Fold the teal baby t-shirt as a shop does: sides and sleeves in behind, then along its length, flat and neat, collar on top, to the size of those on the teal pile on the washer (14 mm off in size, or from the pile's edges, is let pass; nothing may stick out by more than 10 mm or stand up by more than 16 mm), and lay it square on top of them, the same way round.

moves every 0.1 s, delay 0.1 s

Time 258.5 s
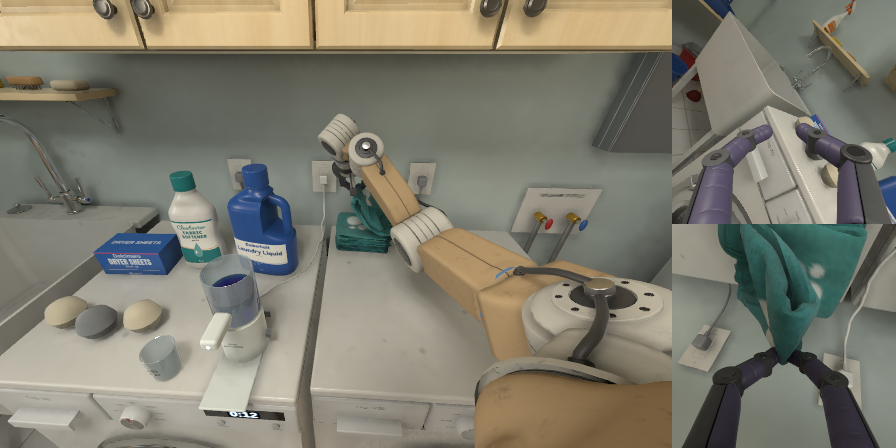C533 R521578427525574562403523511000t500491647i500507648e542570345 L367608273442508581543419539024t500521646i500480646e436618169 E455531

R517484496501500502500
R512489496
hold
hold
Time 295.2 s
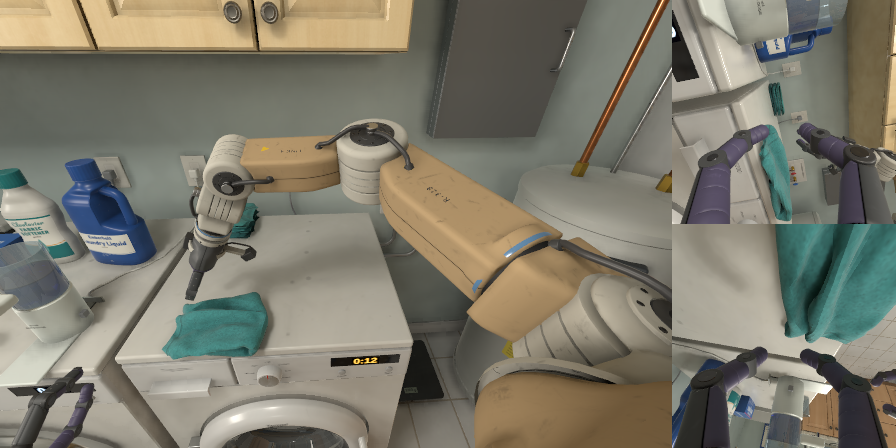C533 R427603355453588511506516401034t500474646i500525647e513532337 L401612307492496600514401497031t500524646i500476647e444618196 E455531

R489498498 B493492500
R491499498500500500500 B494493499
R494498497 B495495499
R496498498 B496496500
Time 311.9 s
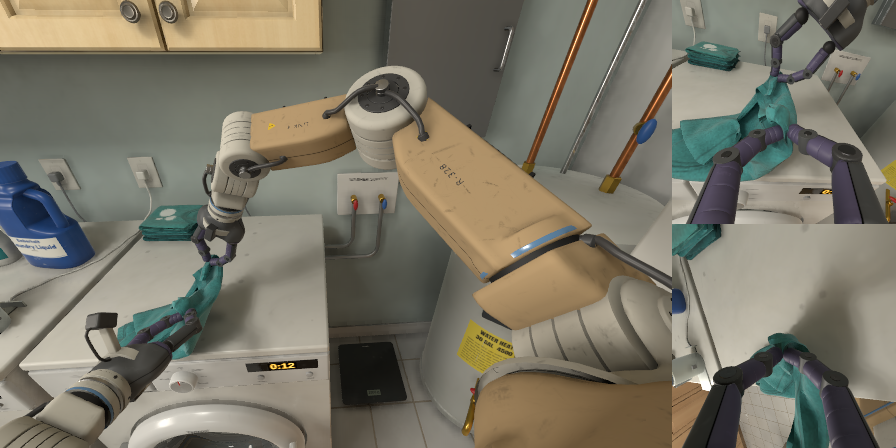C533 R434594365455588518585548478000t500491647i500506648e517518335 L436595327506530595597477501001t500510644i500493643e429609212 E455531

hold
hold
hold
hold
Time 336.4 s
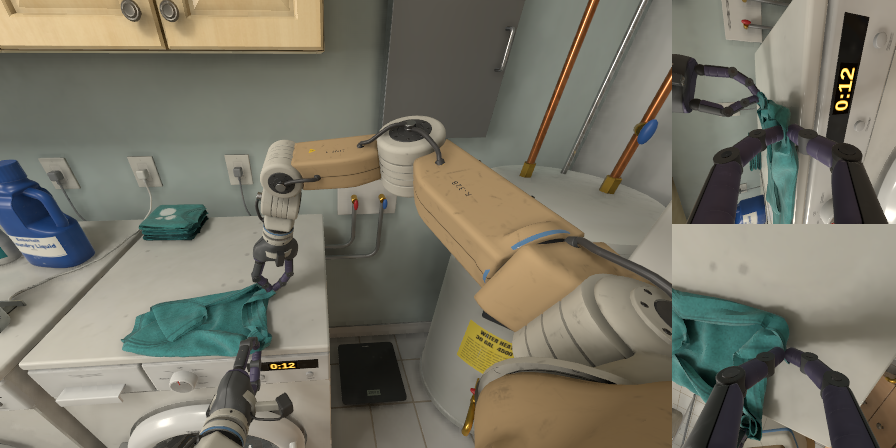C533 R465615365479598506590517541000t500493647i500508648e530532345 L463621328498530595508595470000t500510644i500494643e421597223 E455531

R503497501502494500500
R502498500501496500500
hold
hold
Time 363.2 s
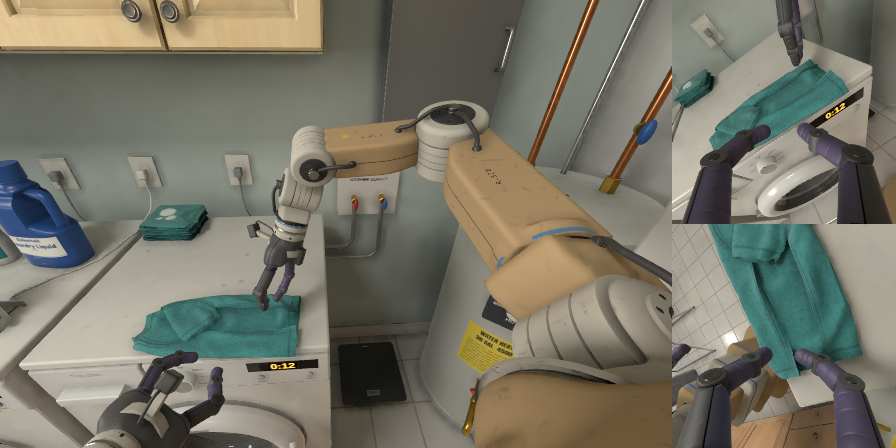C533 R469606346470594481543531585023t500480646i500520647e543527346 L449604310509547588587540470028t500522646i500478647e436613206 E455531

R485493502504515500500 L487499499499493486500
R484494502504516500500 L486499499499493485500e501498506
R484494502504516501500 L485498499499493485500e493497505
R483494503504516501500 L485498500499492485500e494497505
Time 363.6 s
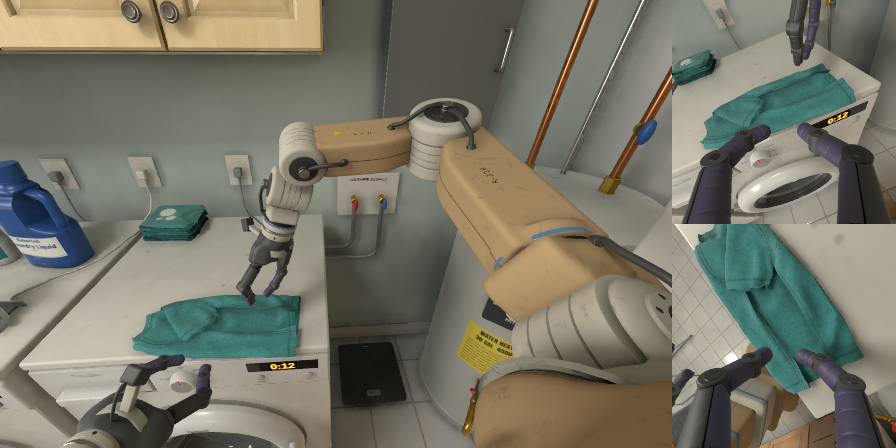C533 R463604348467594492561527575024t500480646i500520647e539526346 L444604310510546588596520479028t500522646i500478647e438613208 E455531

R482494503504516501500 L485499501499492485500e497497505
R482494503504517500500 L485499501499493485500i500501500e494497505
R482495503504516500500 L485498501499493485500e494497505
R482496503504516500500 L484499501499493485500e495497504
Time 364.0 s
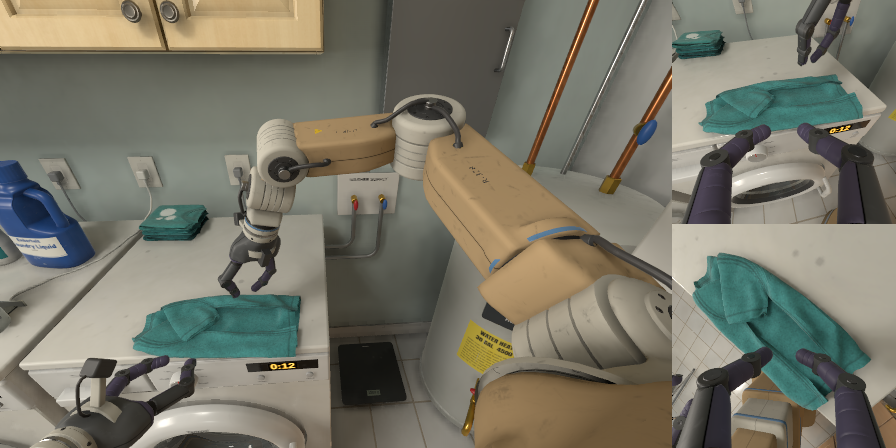C533 R454602350467594506578524558024t500480646i500520647e531525343 L437604311510546588599496491027t500522646i500479647e436612210 E455531

R481496504504516501500 L484499502499493485500e493497503
R480495504505516501500 L483499502499492486500e492497503
R479496504505516500500 L483499502499492486500
R479496504504516500500 L483500502499493485500
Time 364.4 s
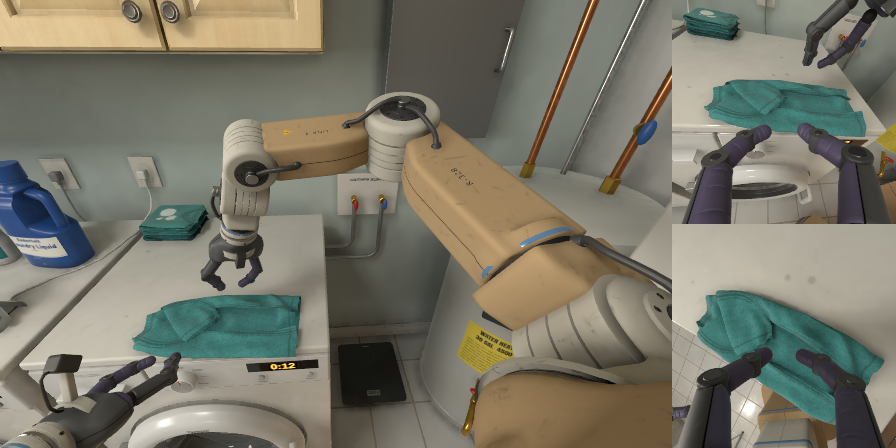C533 R447601353469593518588522542024t500480646i500520647e523524340 L431604313510545589597477500027t500522646i500479647e434611211 E455531

R479497505504516501500 L483499503500493485500
R478497505504517501500 L483500503500492485500
R479498505504516500500 L483500503499492486500
R481498504504514500500 L485500503499494487500
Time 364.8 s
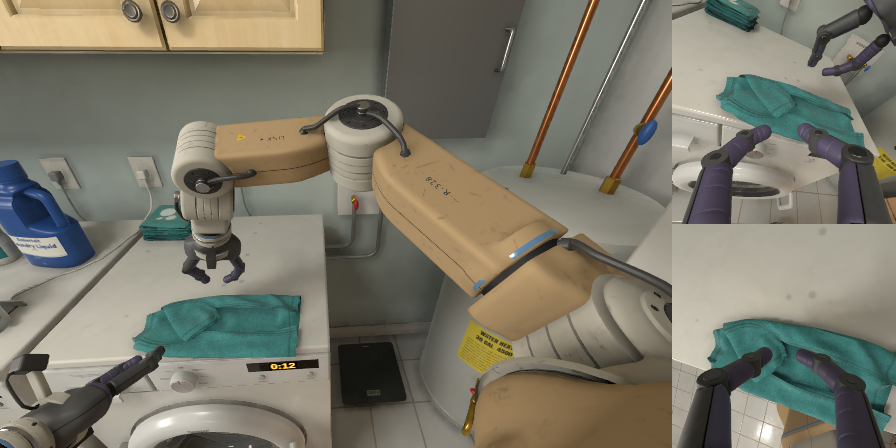C533 R438600356474592529596520521024t500480646i500520647e511525333 L424605314511544589590457510027t500522646i500479647e434610212 E455531

R489498501503508501500 L492499502500496493500
R497498499
hold
L501499499500500500500
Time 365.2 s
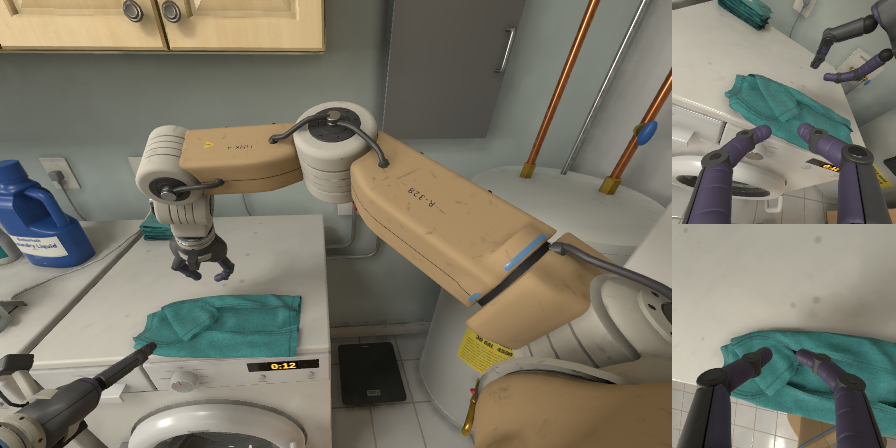C533 R434600357477591534597520512024t500480646i500520647e503526328 L421605316510543590585449515027t500522646i500479647e433609214 E455531

hold
hold
R501499499
Le491499498
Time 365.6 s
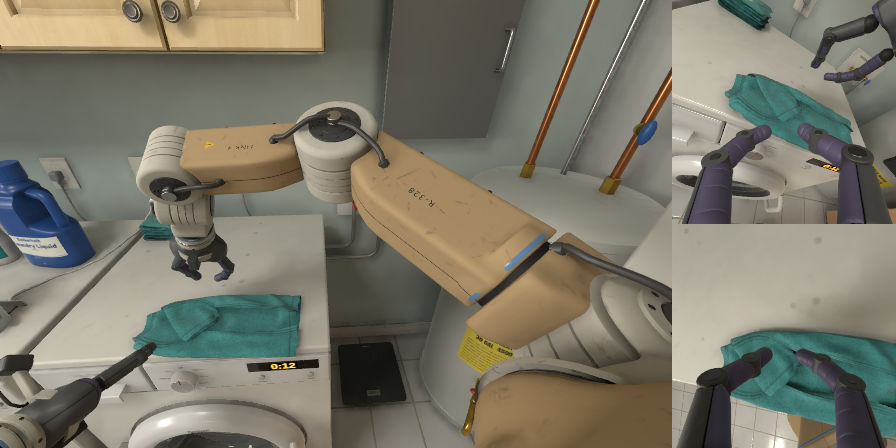C533 R434600357477591534597520512024t500480646i500520647e503526328 L421605316511543590584449515027t500522646i500479647e433609214 E455531

hold
Le492499498
hold
hold
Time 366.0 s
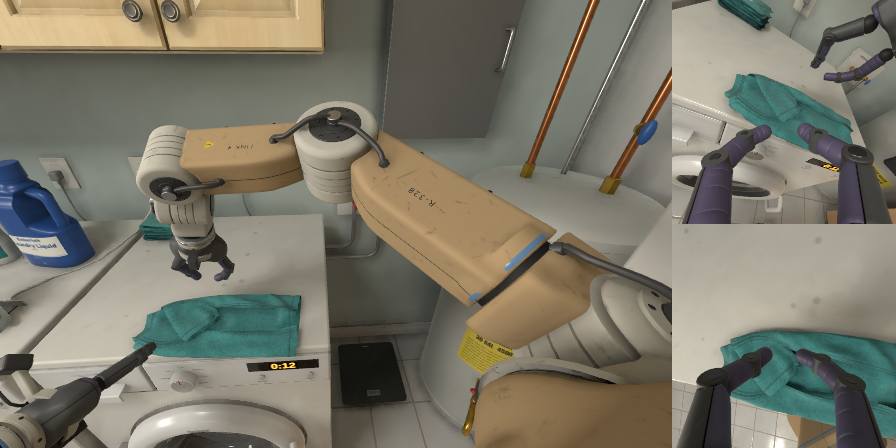C533 R434600357477591534597520512024t500480646i500520647e503526328 L421605316511543589585449515027t500522646i500479647e431609213 E455531

hold
B503503500
B511510500
B521518500
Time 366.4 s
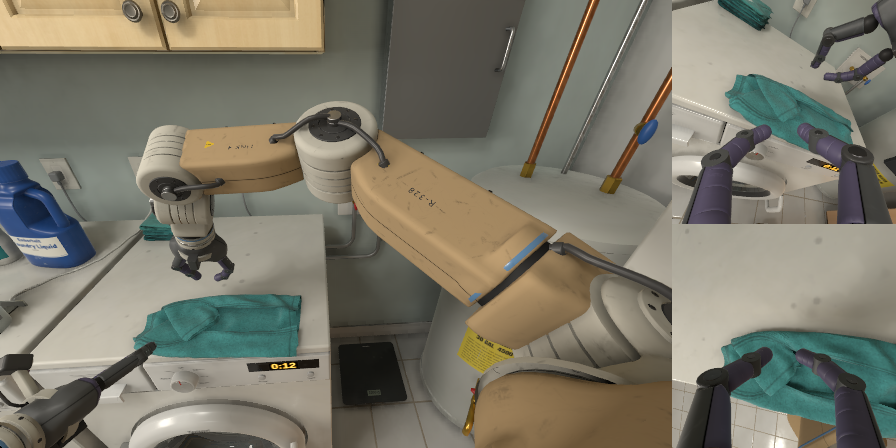C533 R434600357476591534597521512024t500480646i500520647e503526328 L420605316510543589585449515027t500522646i500479647e430609213 E455531

B530525500
B535530500
B536532500
B533529500
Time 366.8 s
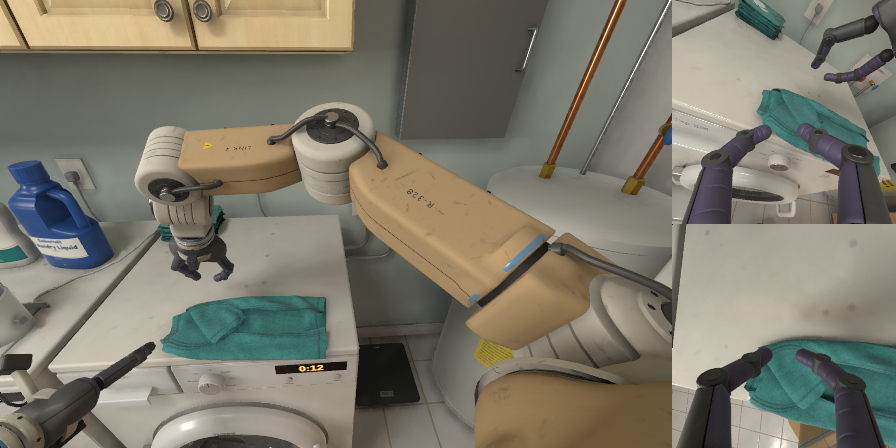C533 R434600357477591534597520512024t500480646i500520647e503526327 L420605316511543589584449515027t500522646i500479647e431609212 E455531

B528524500
B519517500
hold
hold
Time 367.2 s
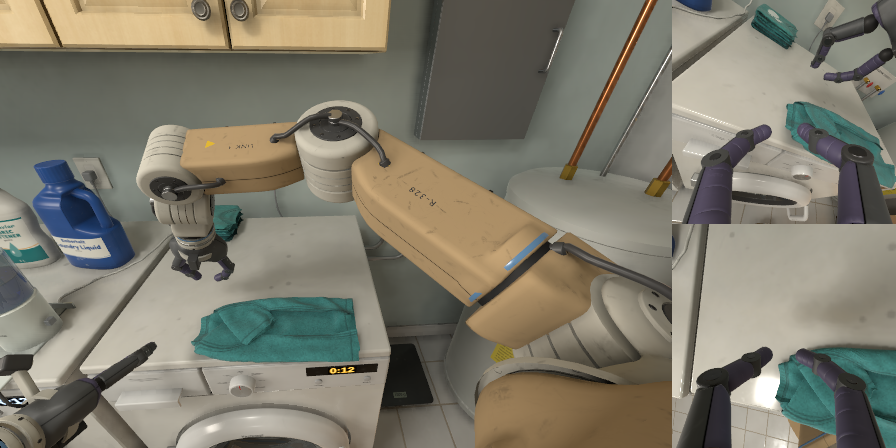C533 R435600357477591534597520512024t500480646i500520647e505526328 L421605315511543589584448515027t500522646i500479647e433609212 E455531

R505498500500500500500
hold
hold
hold
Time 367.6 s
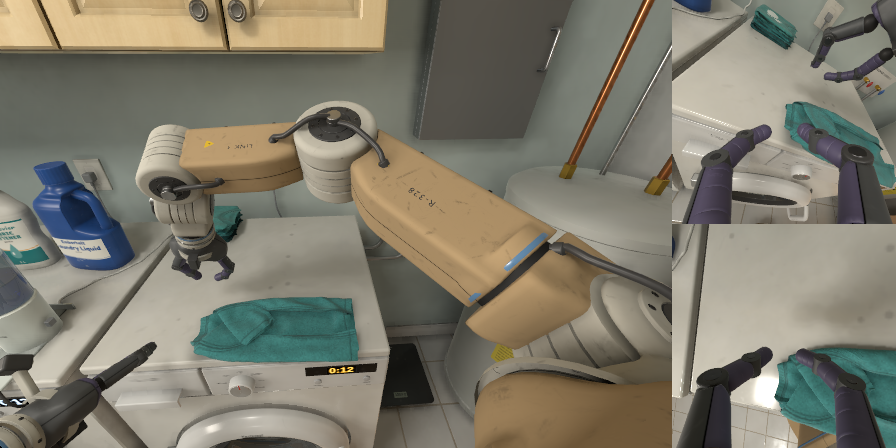C533 R434600357477591534597520512024t500480646i500520647e503526328 L421605316511543590585449515027t500522646i500479647e431609213 E455531

hold
hold
R501499499499501500500i500499500 L502499500
R501501499498504500500 L503500501500499500500
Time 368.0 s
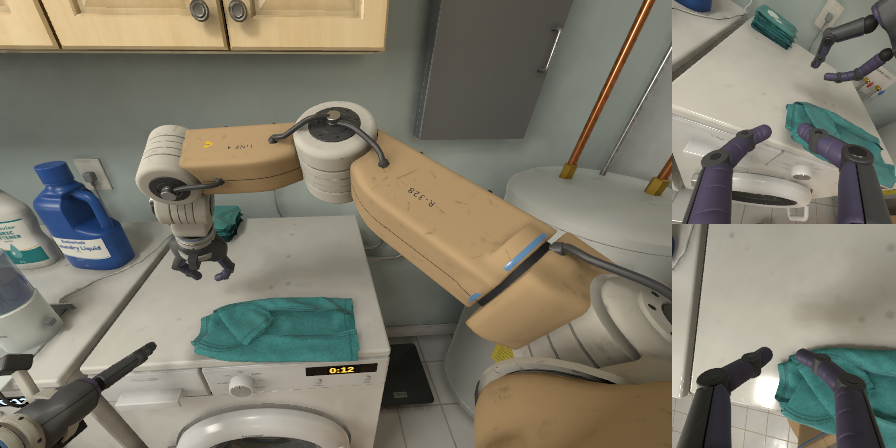C533 R434600357477591534597520512024t500480646i500520647e503526328 L421605316510543590585449515027t500522646i500479647e431609213 E455531

R501502499497506501500 L504501502
R501502499497506501500 L505501502500499500500
R501502499497506501500 L506501502500499500500t500499500
R501502498497506500500 L506501502500498500500
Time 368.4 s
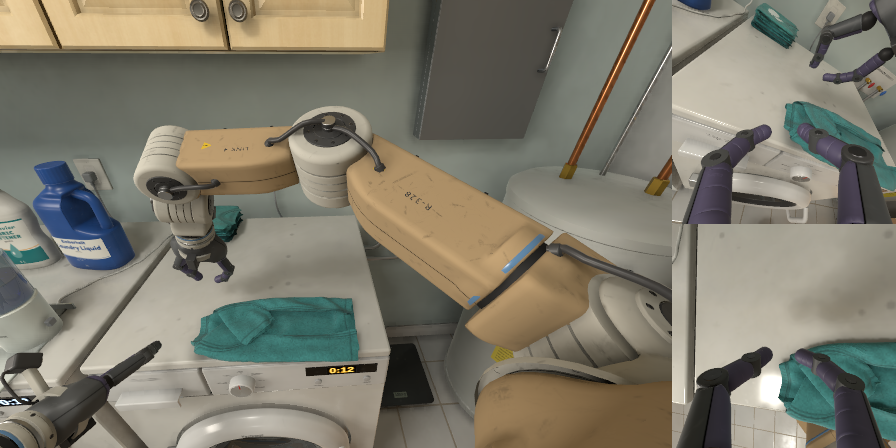C533 R434601357479593531598521502023t500480646i500519647e501527327 L423606317509544590584448516026t500522646i500479647e433610212 E455531

R501502498496507500500 L505501502
R502502499496507501500 L505502502500498501500e501502497
R502503499497507501500 L505502502e500502496
R502503499497506501500 L505502501501499500500e501502497
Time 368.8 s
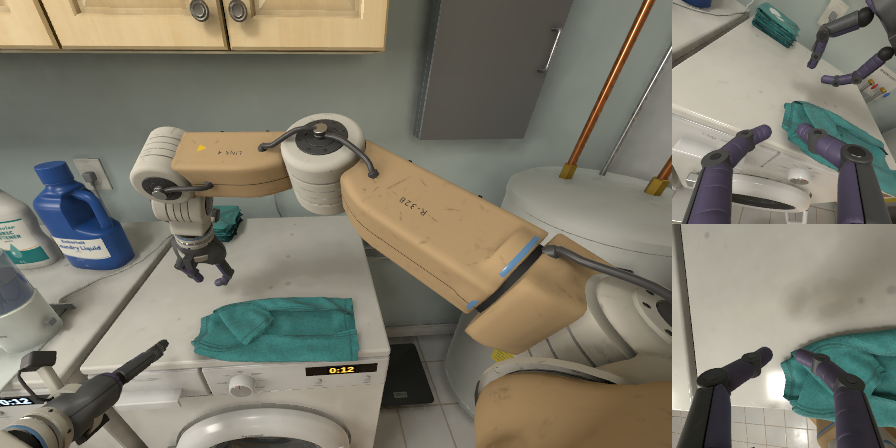C533 R435603357481594528597522491023t500480646i500519647e499529325 L424608318507544590584449519026t500521646i500479647e434611211 E455531

R501502498497506501500e492502493 L504501501501499500500
R501502499496507501500 L505502502500498500500
R501502499496507501500 L505501502500498500500
R502504499496507501500 L505502502500498500500
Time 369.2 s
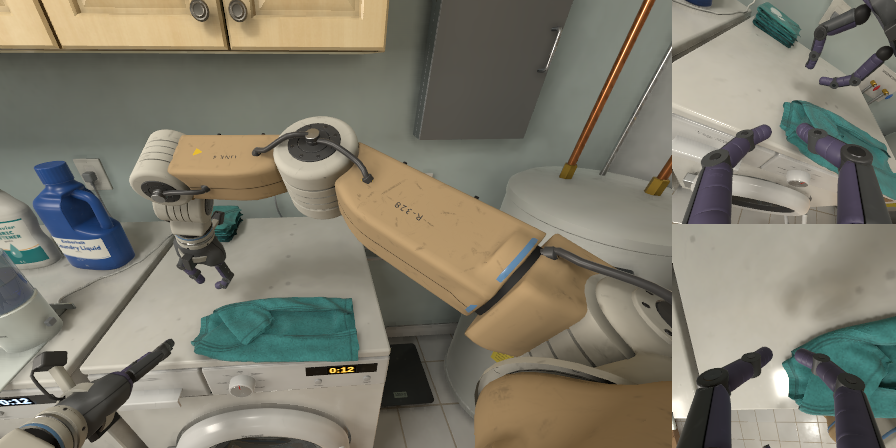C533 R435604357483595525596522482023t500480646i500519647e498529324 L426609319505544590584449520026t500521646i500479647e436611211 E455531

R502503499496507500500 L504502502
R502503499496507500500 L505502502500499500500
R501503498497507501500 L505502502500498500500
R502503498497508501500 L505502502
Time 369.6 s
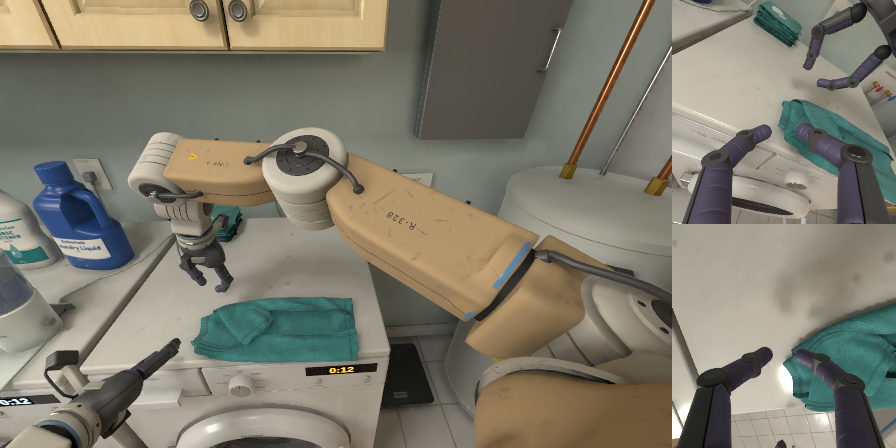C533 R434607357484596521593522470023t500480646i500519647e495532322 L428610321503544590583449522026t500521646i500479647e438612210 E455531

R502503498496508501500 L504502502501498500500
R502504498496508501500 L504503501501498500500t500499500i500502500
R502505499496508501500e491510491 L504503501500498500500i500501500
R502504499496508500500e491507490 L504503502500498501500
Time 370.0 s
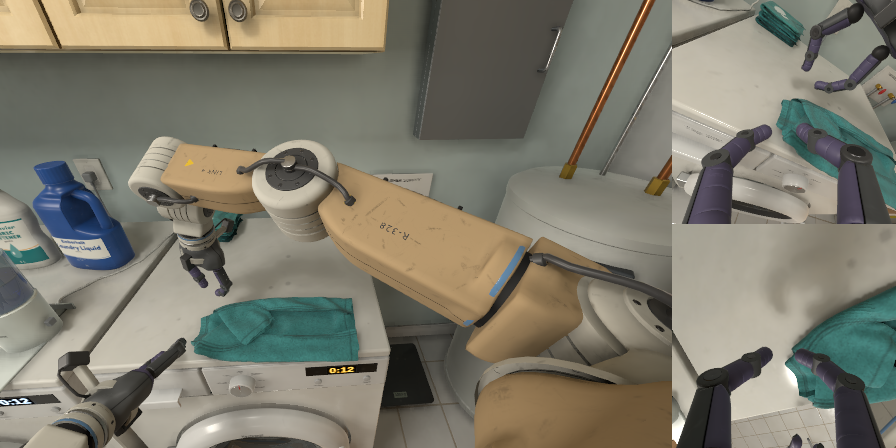C533 R434608357485597518589521460023t500480646i500519647e493535320 L429612322501543590583449524024t500521646i500480647e439613209 E455531

R502504498496508501500e493509491 L504503502
R503504498496508501500e493511493 L504503501500498500500
R503505498495508501500e494511494 L504502502500498500500
R503504498495508501500 L504503502500498500500e496500500
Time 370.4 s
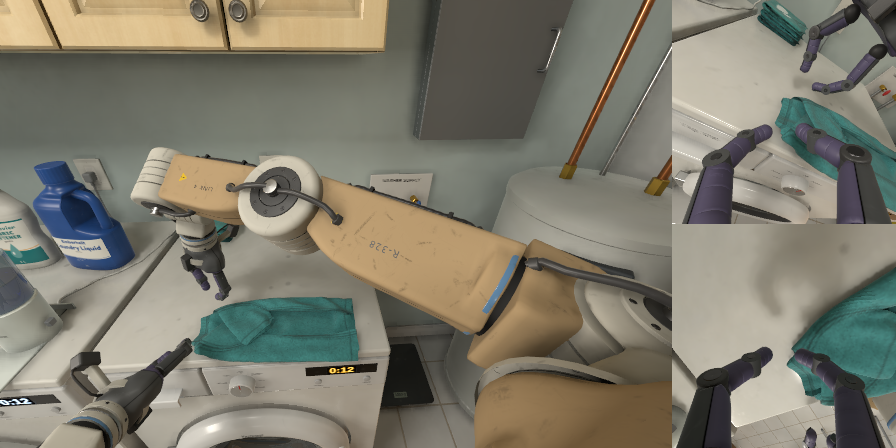C533 R434611357486598512583518447023t500480646i500519647e489539316 L430614323498544590582449526024t500521646i500480647e440613208 E455531

R503504498497507501500 L504503502e494500500
R502505498 L503503501
R502505498 L503502501
R503505497500500500500e501502503 L503503501
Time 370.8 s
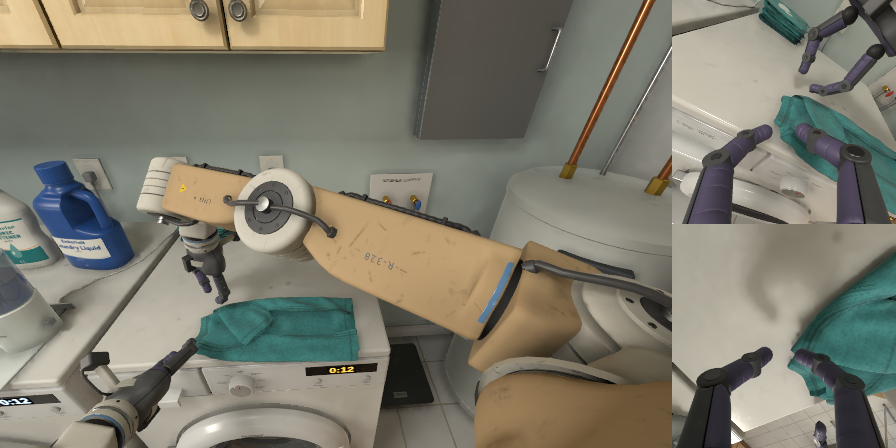C533 R434613357486599510579517441023t500480646i500519647e489541315 L431615324498544590582449527024t500521646i500480647e438613208 E455531

R503504497e502500504 L503504502
R503504498e503501503 L503503502
R503505498e501503503 L503503501
R502505498e500504501 L502503501
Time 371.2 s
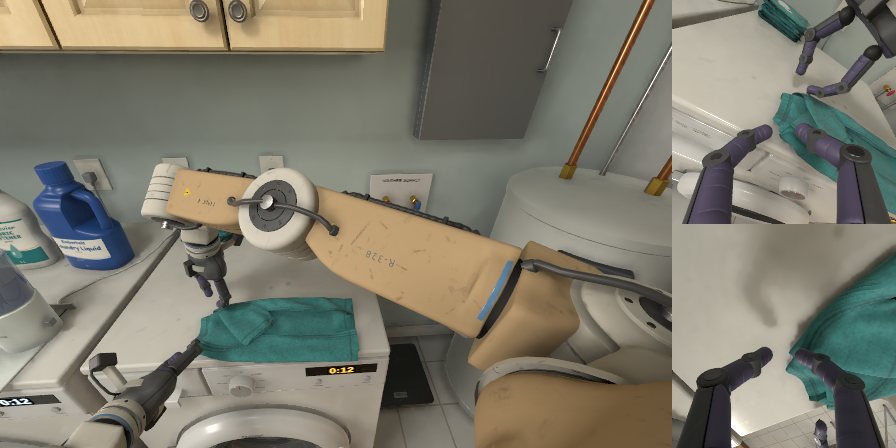C533 R434616357486599510579517441023t500480646i500519647e490541316 L432617325498544590582449527024t500521646i500480647e439613208 E455531

R502504498 L502503501
R502504497 L502502501
R503504497 L502503501
R503504497 L502503501
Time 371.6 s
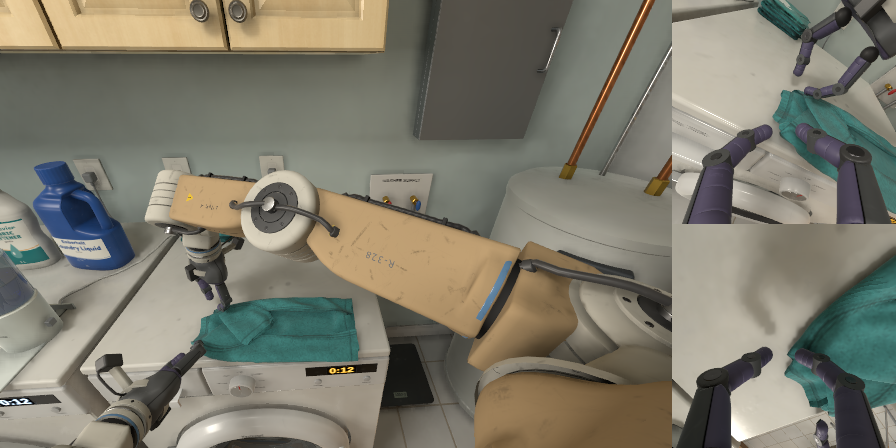C533 R434619357486599510579517441023t500480646i500519647e490542317 L433619326498544590582449527024t500521646i500480647e439613208 E455531

R503505498 L502503500
R502505498 L502503500
R502503498 L501502500
L501500500
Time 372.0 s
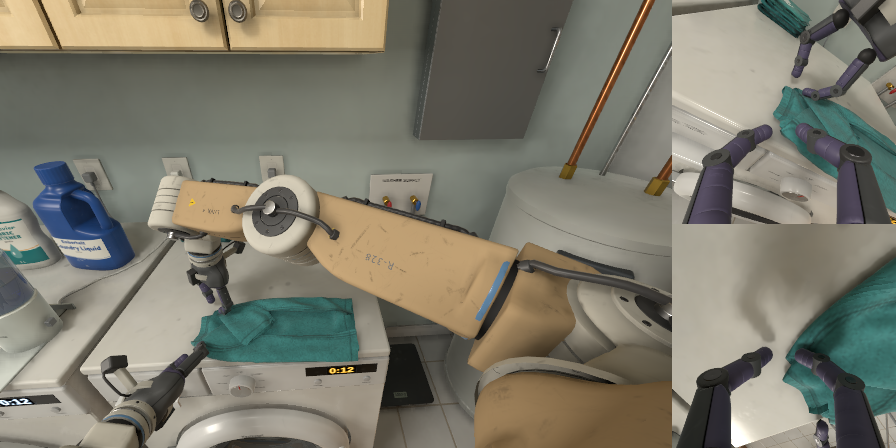C533 R434621357486599510579517441023t500480646i500519647e490543317 L434621326498544590582449527024t500521646i500480647e439613208 E455531

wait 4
Ri500501500
R503498497
hold
hold
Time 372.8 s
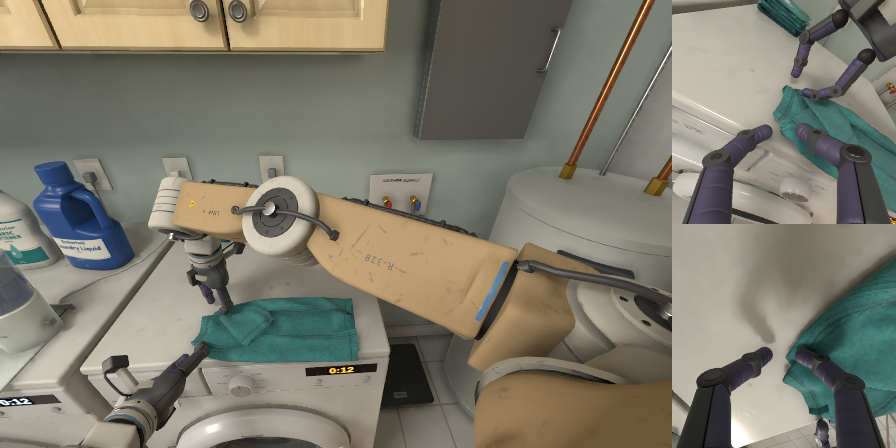C533 R434621357486599510579517441023t500480646i500520647e490543318 L434621326498544590582449527024t500521646i500480647e439613208 E455531

R503499498
hold
R503499498497502501500
R504499499492506502500 L502499500
R504499500489508504500t500501500i500500499 L503499500500500501500
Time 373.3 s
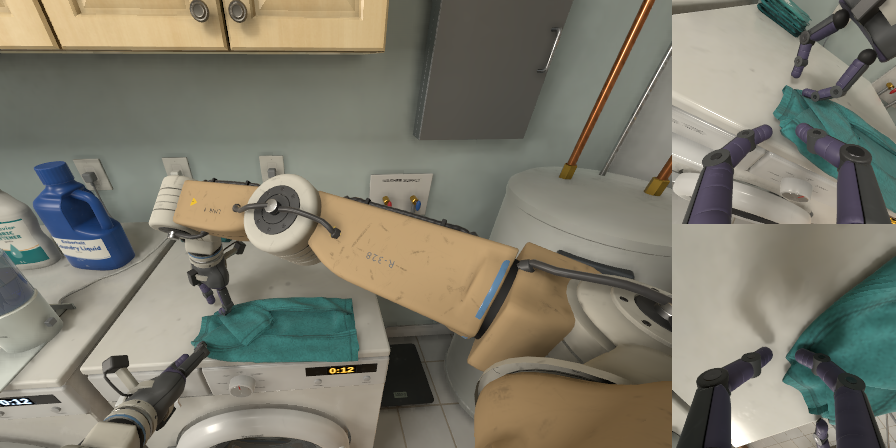C533 R435621357486599507577516439023t500480646i500520647e490544318 L434621327498544590582449527024t500521646i500480647e439613208 E455531

R504500500488509504500 L503499501
R504500501487509504500 L503499500t500499500i500501500
R504499500487509504500i500500501 L503498500e495499502
R504499500488509504500t500502499i500499500 L502498500e494499502
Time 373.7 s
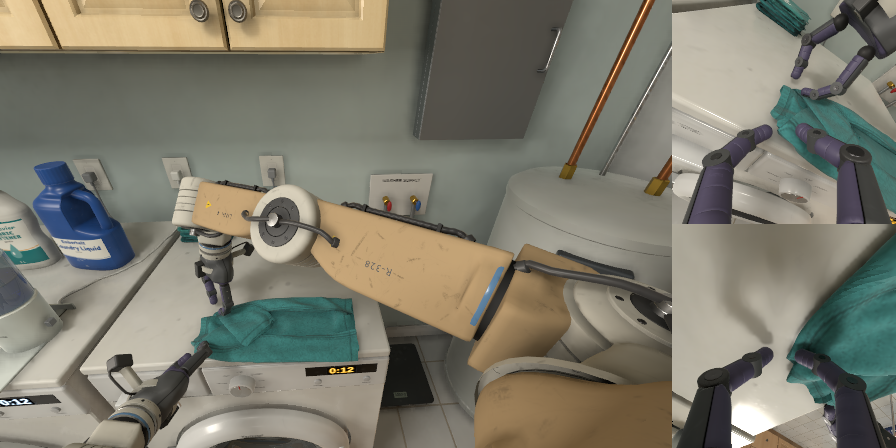C533 R435621357480598492568508427022t500481646i500519646e492548321 L435621327497544590582450527023t500520646i500480647e439613208 E455531

R504500500488510504500t500506498i500493498 L502499500e496499502
R504500501488510505500t500499500i500500501 L502499500i500501500e499499502
R504500500487509505500t500498501e512508513 L503499500e500499502
R504500499490507504500t500500501i500500501e511505512 Lt500496499i500506498
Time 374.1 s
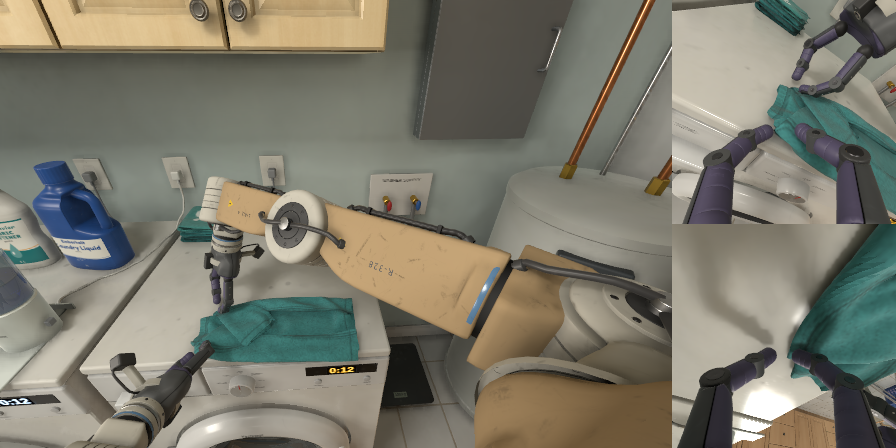C533 R436622358472594479557498418018t500483645i500517646e496551325 L436621327497544590582450527022t500520646i500481647e438613209 E455531

R504500497t500507498i500492497 L500499500t500489496i500515494
R503500495t500502500i500496499 L499499499t500483493i500524489
R503499495500500500500t500507498i500488496 L499500498t500484493i500523489
R503499495t500502501i500499501 L499500498t500487495
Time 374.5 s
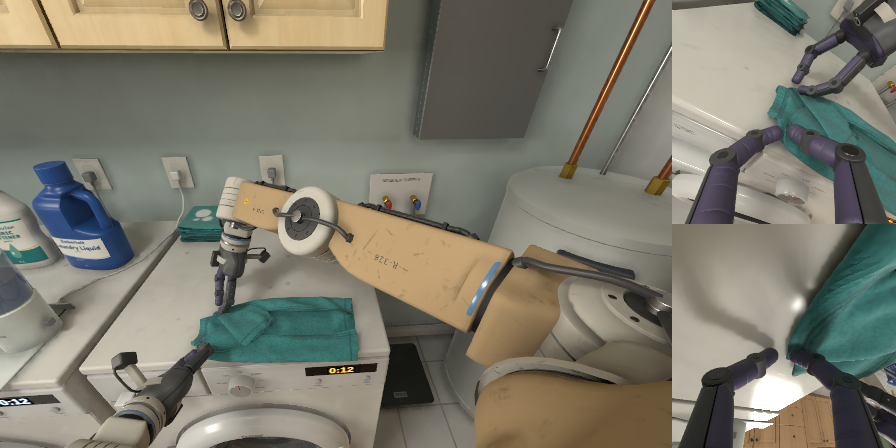C533 R436622357469591474553494416010t500486645i500513645e498550327 L436621328497544590582450527000t500510643i500493642e438613209 E455531

R503499495t500502501i500499502 L498500498i500517492
R503498495t500502502i500500503 Lt500487494i500518491
R504498496t500504500i500498501 L499500498t500486494i500519491
R503498495t500505500i500496501 L499500498
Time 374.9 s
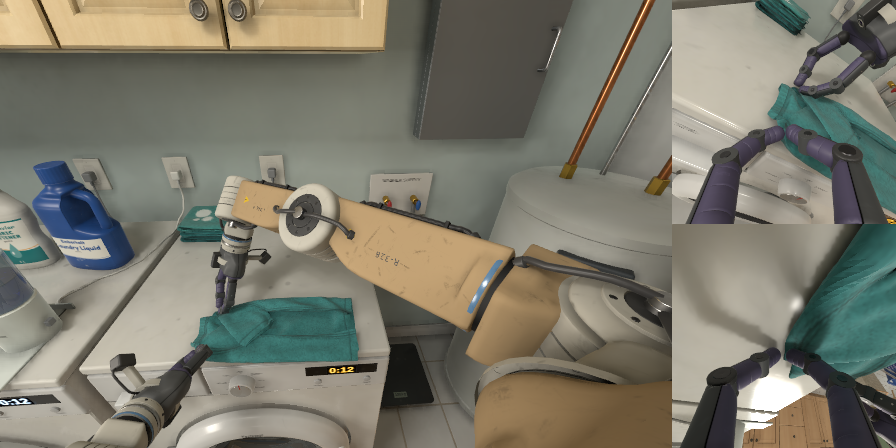C533 R437622357469591473554494416004t500489646i500509646e498550327 L435622327497544590582450527000t500510644i500493643e438613208 E455531

R503498496t500505500i500496500 Li500520490
R503498496t500505500i500495500 Lt500485493
Rt500506500i500494500 L500499498i500521489
Rt500506499
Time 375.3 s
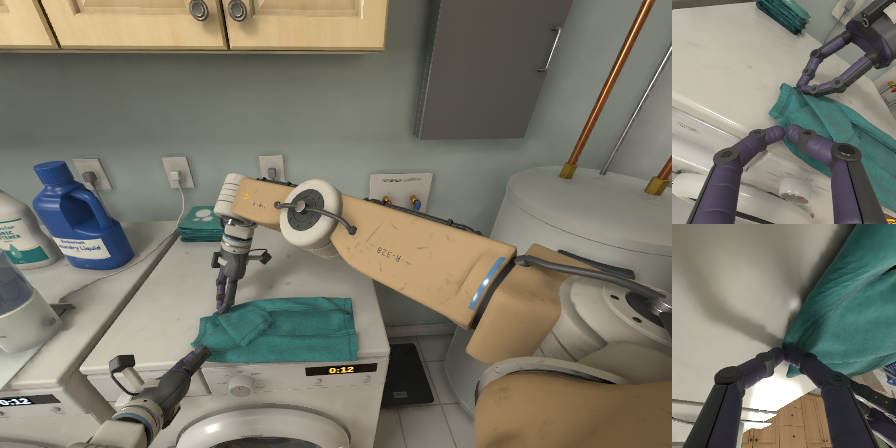C533 R437622356469591473554494416000t500493647i500506647e498549327 L435622327497544590582450527000t500510644i500493644e438613208 E455531

R502499497t500508497i500490496 Lt500484492
Rt500516492i500478489
Rt500523487i500469481
Rt500523487i500468480
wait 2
R502497497 L500497499
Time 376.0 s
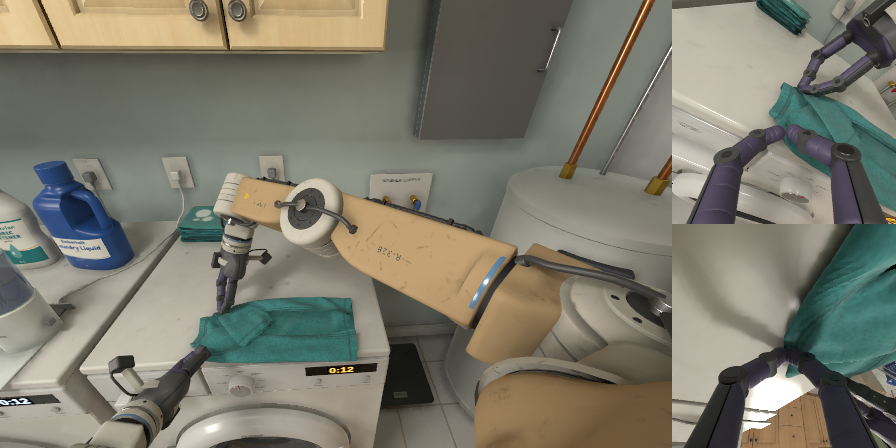C533 R437622356469591473554493416000t500496647i500506648e498549327 L435622327497544590582450527000t500510644i500493644e438613208 E455531

R502495498 L500495499
R502493498 L500494499
R501492498 L501494498
R501492498 L501494498501499499500
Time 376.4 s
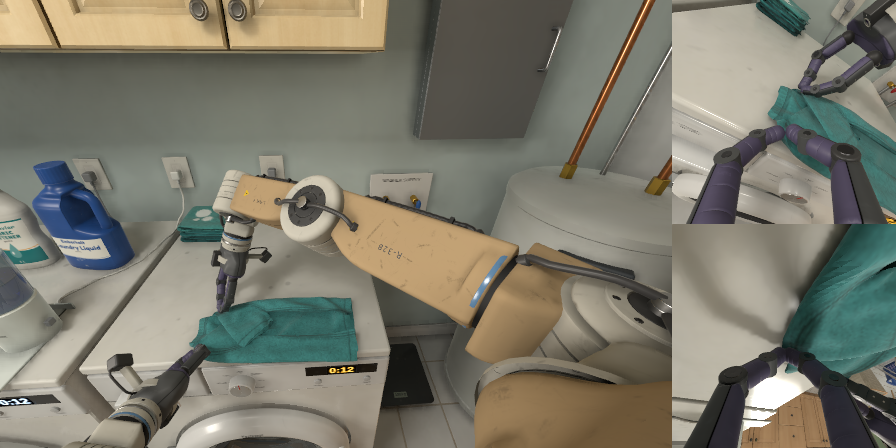C533 R438620356469591473554493416000t500496647i500506648e498548328 L435621327497544590582450527000t500510644i500493644e438613208 E455531

R502493497 L501494499
R502493497 L500494499
R502493498 L500494499
hold
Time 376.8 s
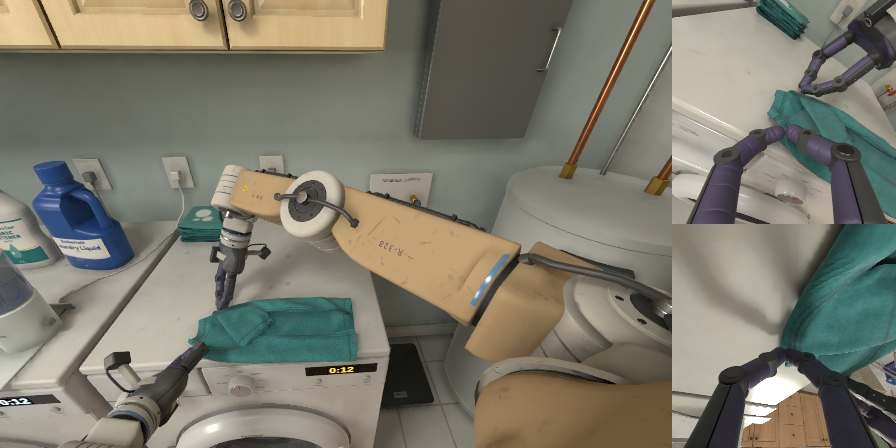C533 R437618356469591473554494416000t500496647i500506648e498546328 L435619327497543590581449527000t500510644i500493644e438613208 E455531

R502497497t500500499i500498499
Rt500499499i500499499
hold
Ri500497498
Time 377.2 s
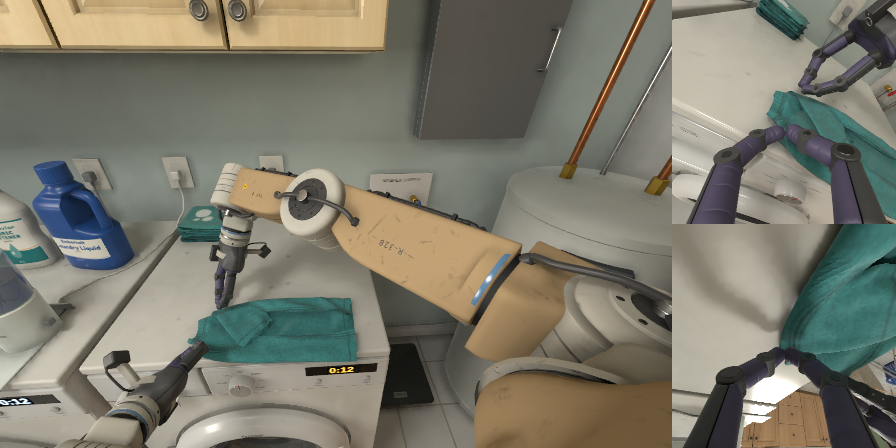C533 R437618356469591473554493416000t500493647i500507648e499545328 L435619327497543590581449527000t500510644i500493644e438613209 E455531

Rt500503498i500495497
Rt500504498i500494497
Rt500505498i500493497
Ri500494497
Rt500504498
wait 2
R502498497500501500500t500503498i500495498
R502498497499503501500t500500499i500498499
R502498498498504501500t500494500i500505500
R502499498498505501500t500490500i500510500
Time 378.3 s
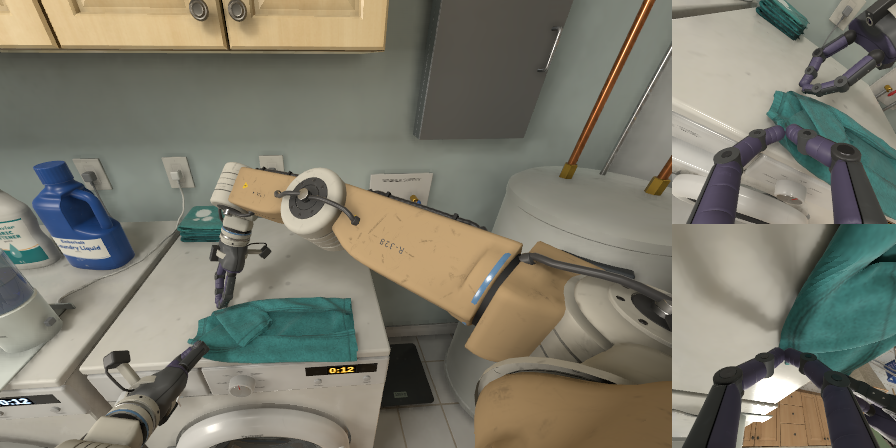C533 R438617356468591473551493414000t500492646i500507647e499545328 L435619327497543590581449527000t500510644i500493644e438613209 E455531

R502499498498505501500t500493500i500508500
R502499497498505501500t500492500i500509500
R502499497498505501500i500507500
R502500496i500505500
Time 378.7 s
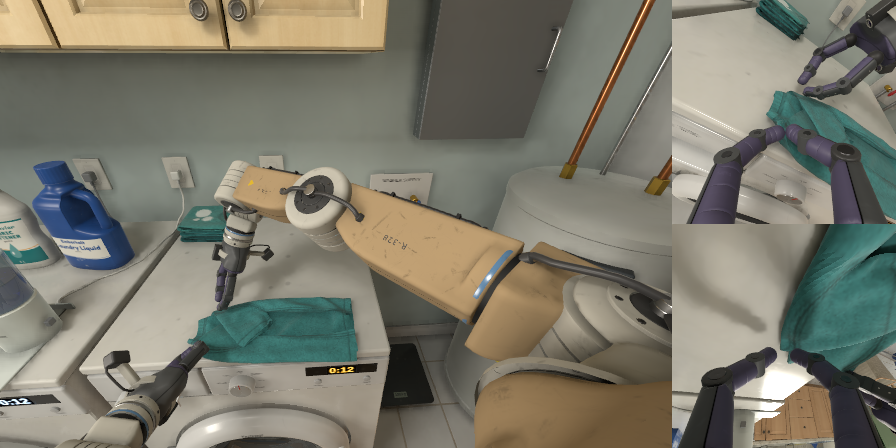C533 R437618356465590473545491411018t500482646i500517647e500546330 L435619327497543590581449527000t500510644i500493644e438613209 E455531

R502501495499501500500t500498500i500503500
R502501495
R501501495
R501502496
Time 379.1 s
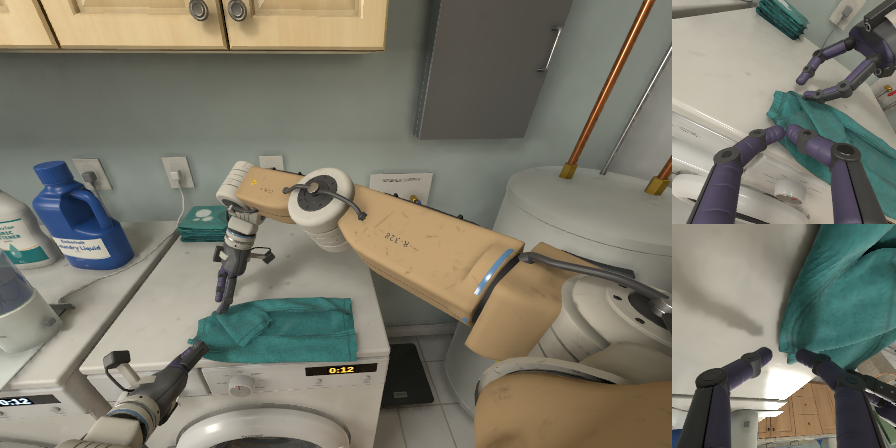C533 R437619356464589472544490411025t500479646i500520647e501546330 L435619327497543590581449527000t500510644i500493644e438613209 E455531

R502502496
R502502497i500499500
R502503497
R502503498
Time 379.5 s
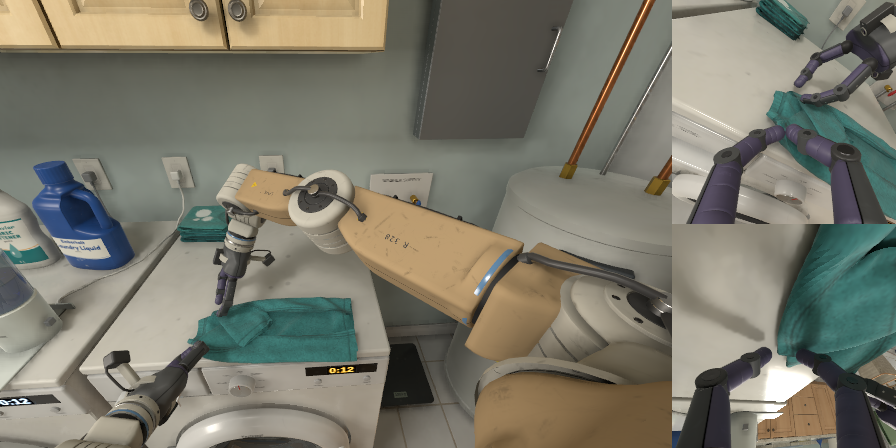C533 R437620355464589472544490411025t500479646i500520647e500547330 L435619327497543590581449527000t500510644i500493644e438613209 E455531

R501503498
hold
R502500497
R502499497
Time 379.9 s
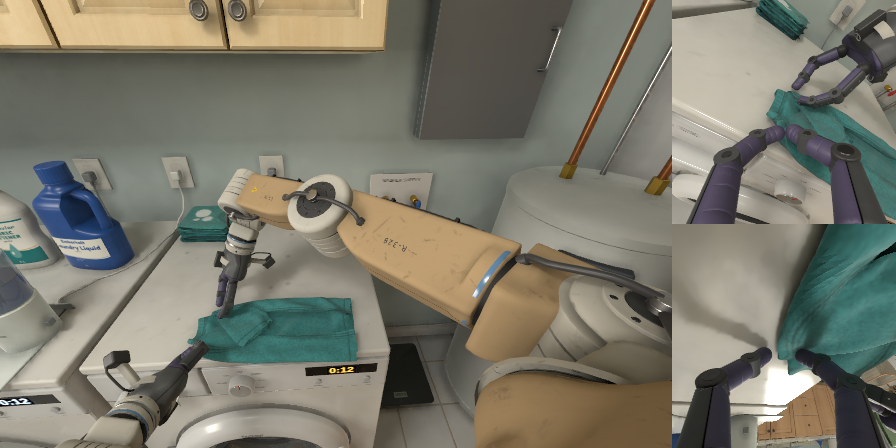C533 R437622355464589472544490411024t500479646i500520647e500548329 L435619327497543590581449527000t500510644i500493644e438613209 E455531

hold
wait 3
R502498497
hold
hold
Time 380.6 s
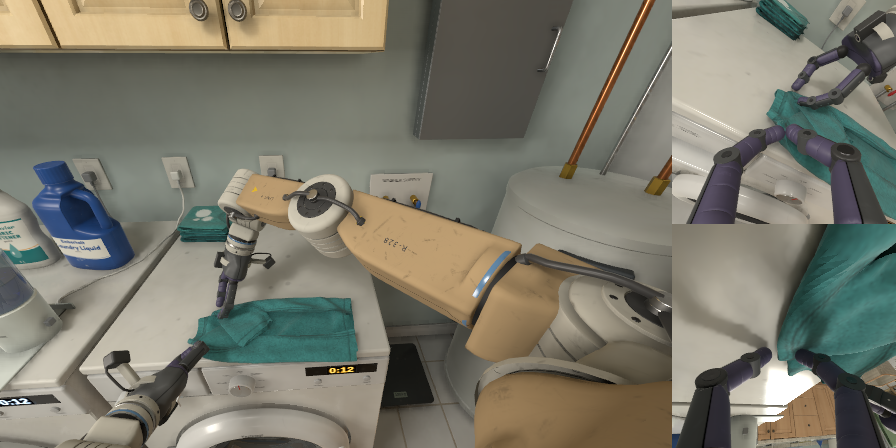C533 R437622355464589472544490411024t500479646i500520647e500548329 L435619327497543590581449527000t500510644i500493644e438613209 E455531

Rt500501500i500498500
R502499497t500505498i500491497
R502499496t500502500i500496499
Rt500509497i500487495
Rt500500501i500499500
